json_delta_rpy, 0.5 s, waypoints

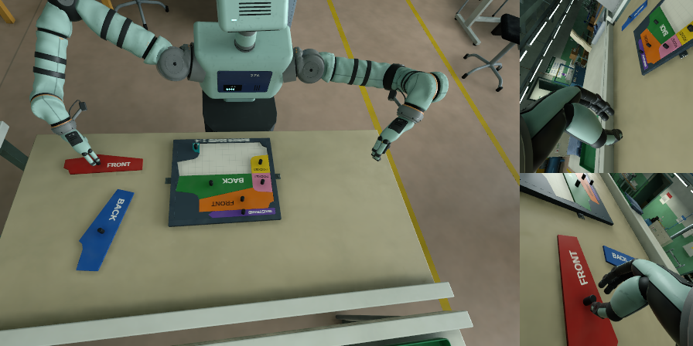R 333 -526 871, 0 0 -100, 86 52 -1, 24, tips 13 21 104, 20 58 105, 5 58 105. L 493 366 1085, 28 9 -96, -56 83 -9, 24, tips 13 -21 104, 20 -58 106, 6 -58 105. Base. Camera 852 -103 1692, -46 15 -88, 12 99 11

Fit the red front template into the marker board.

{"right": {"position": {"x": 0.9, "y": -0.2, "z": -26.2}, "grip": 0.27, "thumb": {"thumb_x": 0.0, "thumb_y": 1.0, "thumb_z": 0.0}, "index": {"index_x": 0.0, "index_y": -2.0, "index_z": 0.0}, "middle": {"middle_x": 0.0, "middle_y": -3.0, "middle_z": 0.0}}, "left": {"position": {"x": -0.2, "y": 0.1, "z": 0.1}, "thumb": {"thumb_x": 0.3, "thumb_y": 0.1, "thumb_z": -0.1}, "index": {"index_x": 0.0, "index_y": -0.3, "index_z": -0.4}, "middle": {"middle_x": 0.0, "middle_y": -0.1, "middle_z": 0.0}}, "base": {"forward": 0.0, "left": -0.1, "turn_left": 0.0}}
